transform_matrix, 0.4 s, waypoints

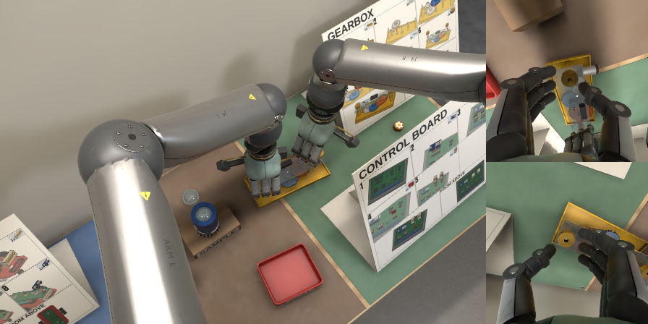R 602 -77 73, 0 1 -100, -65 76 1, 33, tips 0 -26 144, 23 25 146, 0 25 146, -23 24 146. L 554 67 74, 0 0 -100, 100 -9 0, 33, tips 0 27 145, 23 -24 147, 0 -24 147, -23 -24 147. Base. Camera 157 172 961, 45 -7 -89, -25 -97 -5
right matrix: -0.761 -0.649 -0.001 0.602 -0.649 0.761 0.007 -0.077 -0.004 0.006 -1.000 0.073; gripper: 0.033; thumb: 0.000 -0.026 0.144; index: 0.023 0.025 0.146; middle: 0.000 0.025 0.146; ring: -0.023 0.024 0.146
left matrix: 0.089 0.996 0.001 0.554 0.996 -0.089 0.003 0.067 0.003 0.001 -1.000 0.074; gripper: 0.033; thumb: 0.000 0.027 0.145; index: 0.023 -0.024 0.147; middle: 0.000 -0.024 0.147; ring: -0.023 -0.024 0.147
base: 0.000 0.000 0.000

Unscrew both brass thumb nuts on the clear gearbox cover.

right matrix: -0.969 0.249 -0.002 0.605 0.249 0.969 0.006 -0.087 0.004 0.005 -1.000 0.074; ring: -0.023 0.024 0.147
left matrix: 0.865 0.502 0.000 0.548 0.502 -0.865 0.003 0.074 0.002 -0.003 -1.000 0.074; index: 0.023 -0.024 0.146; middle: 0.000 -0.025 0.147
